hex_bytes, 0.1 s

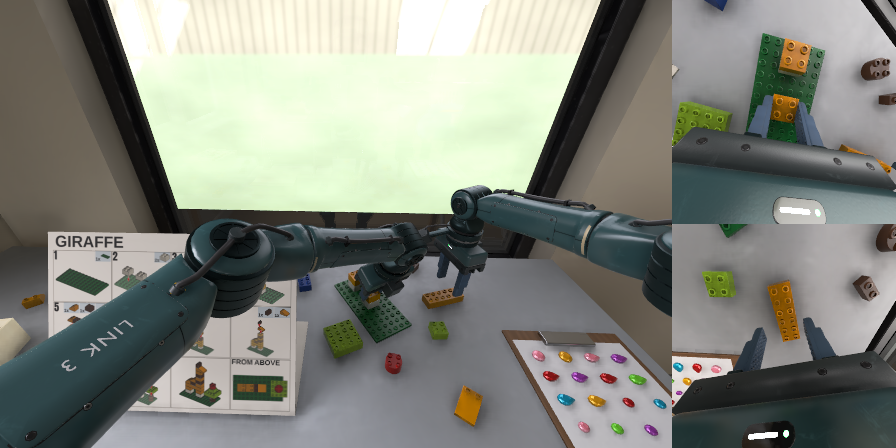R 267 448 478, 1 100 1, -26 -1 96, 52. L 83 469 468, -18 91 36, 88 -1 47, 31. Base. Camera 1254, 0 52 86, 100 0 0

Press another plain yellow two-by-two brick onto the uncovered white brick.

8058038A0800800800879800800800800800800FFF800800800
